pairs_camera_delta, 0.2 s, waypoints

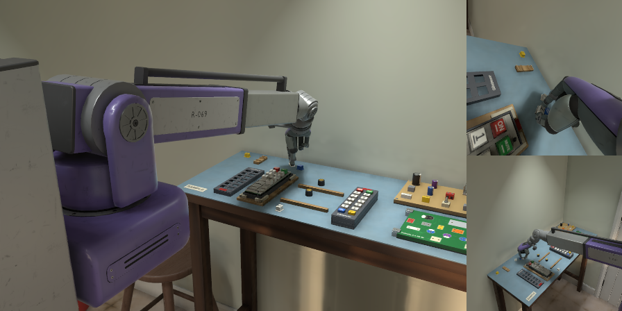R 182 14 1483, 3 94 34, 1 -35 94, 0, tips 15 37 121, 16 63 122, 6 33 79, -8 29 71, -17 30 62. Base. Camera 559, -3 -94 -34

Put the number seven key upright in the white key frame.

position x=-15 y=-12 z=-23 rotation rx=+2.6 ry=+15.6 rz=+3.9 grip=+1 thumb thumb_x=+1 thumb_y=+11 thumb_z=-4 index index_x=+1 index_y=-12 index_z=-3 middle middle_x=+1 middle_y=-1 middle_z=-4 ring ring_x=+0 ring_y=-1 ring_z=-4 little little_x=+0 little_y=+0 little_z=-3 | base forward=+0 left=+0 turn_left=+0.0
